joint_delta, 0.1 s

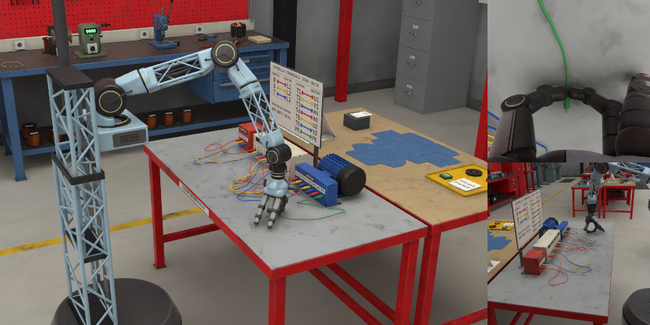R joints 14 69 -27 92 48 32 82, 630 -393 8, -2 -2 -100, -87 -49 3, 0, tips 0 -15 157, 30 116 164, 0 7 160, -30 120 161. Torso joints 672. Camera -655 -2411 1222, 45 81 -38, 87 -49 0

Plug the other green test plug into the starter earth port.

R493480490512493510504501t500503499i500501499m500496498r500493505
